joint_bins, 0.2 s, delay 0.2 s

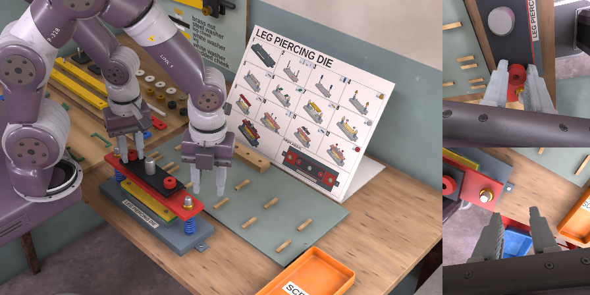R joints 42 4 26 114 0 36 103, 289 -397 171, -1 0 -100, 58 -81 0, 36. L joints -58 24 25 91 0 40 125, 278 -158 127, 0 0 -100, -93 38 0, 24. Torso joints 700. Base. Camera -305 -1026 934, 56 56 -61, 70 -71 0

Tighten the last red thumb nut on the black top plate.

128 128 128 128 128 128 128 99 127 127 129 128 127 127 47 0 128 128 128 128
